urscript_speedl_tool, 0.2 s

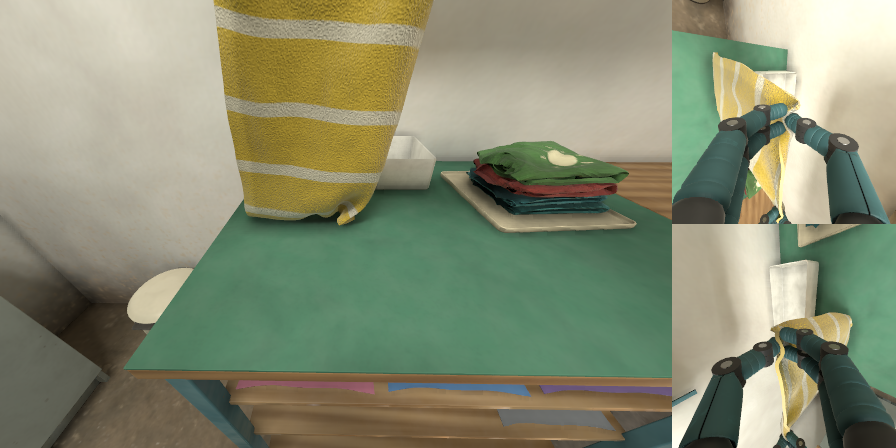R 105 -125 326, 0 71 70, 0 70 -71, 0, tips 0 -9 145, 12 4 147, -12 4 147. L -107 -126 328, 0 72 70, 0 -70 72, 0, tips 0 10 144, 12 -4 146, -12 -5 146. Base. Head 0 36. Camera 258, 0 58 81, 100 0 0

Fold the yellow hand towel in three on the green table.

speedl(in_tool([0.006, -0.029, -0.004, 0.05, 0.00, 0.00]), a=5) # right
rq_move(255) # right
set_thumb([0.000, 0.000, 0.000]) # right
set_index([0.000, 0.000, 0.000]) # right
set_middle([0.000, 0.000, 0.000]) # right
speedl(in_tool([-0.011, 0.028, -0.005, -0.02, 0.00, 0.00]), a=5) # left
rq_move(255) # left
set_thumb([0.000, 0.000, 0.000]) # left
set_index([0.000, 0.000, 0.000]) # left
set_middle([0.000, 0.000, 0.000]) # left
set_base([0.000, 0.000, 0.00])
set_head([0.00, 0.00])
